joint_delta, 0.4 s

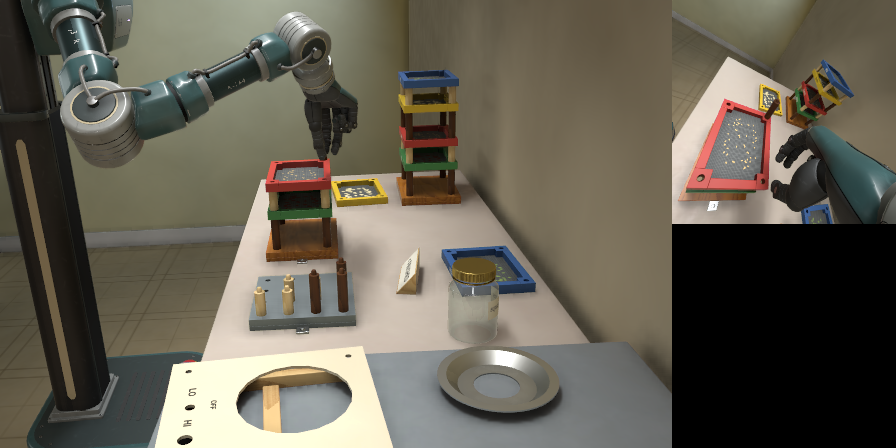R joints 18 46 -13 107 75 -80 -39, 478 -210 201, 0 0 -100, 45 89 0, 24, tips 14 27 124, 24 66 125, 7 66 125, -10 41 65, -21 39 59. Torso joints 670. Base. Camera 414 -1372 469, 6 94 -33, 100 -8 -4

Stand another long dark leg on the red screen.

R403551589408535568424500t500500500i500500500m499500499r500500501l500500500 B500500500
